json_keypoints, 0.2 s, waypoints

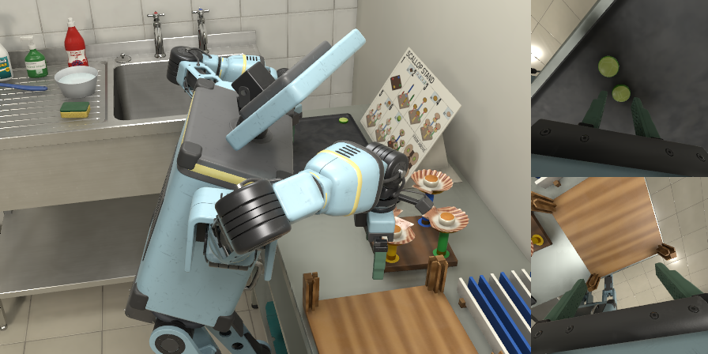R 333 -274 1190, 0 0 -100, 0 -100 0, 110. L 156 582 940, 1 -1 -100, 68 73 0, 40. Base. Camera 154 -1362 2092, -3 83 -55, 100 2 -1
{"right": {"points": [333.2, -274.3, 1310.3, 333.1, -209.4, 1190.2, 333.3, -339.4, 1190.3]}, "left": {"points": [155.2, 583.5, 1060.4, 176.8, 604.2, 940.4, 135.9, 560.6, 940.5]}, "base": [0.0, 0.0, 0.000]}

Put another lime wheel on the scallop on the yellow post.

{"right": {"points": [333.4, -274.4, 1310.0, 333.4, -209.5, 1190.0, 333.4, -339.5, 1190.1]}, "left": {"points": [154.8, 583.3, 1059.2, 176.6, 605.0, 939.4, 135.8, 561.3, 939.0]}, "base": [0.2, 0.1, 0.000]}
